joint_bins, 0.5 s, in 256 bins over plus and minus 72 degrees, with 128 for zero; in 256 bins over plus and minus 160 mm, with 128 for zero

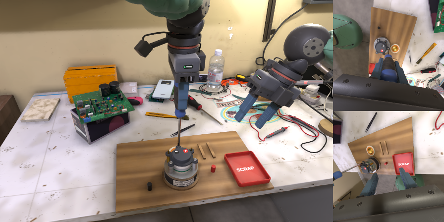R joints 125 77 -114 123 111 -71 64, 627 -362 923, 15 39 -91, -33 -84 -42, 60. L joints 136 0 -125 90 -39 66 129, 708 -199 991, 0 -1 -100, 91 -41 1, 29. Torso joints 452. Camera 342 65 1261, 71 -43 -56, -52 -86 1

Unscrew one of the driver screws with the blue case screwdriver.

128 128 128 128 128 128 128 138 123 131 135 127 120 134 96 0 129
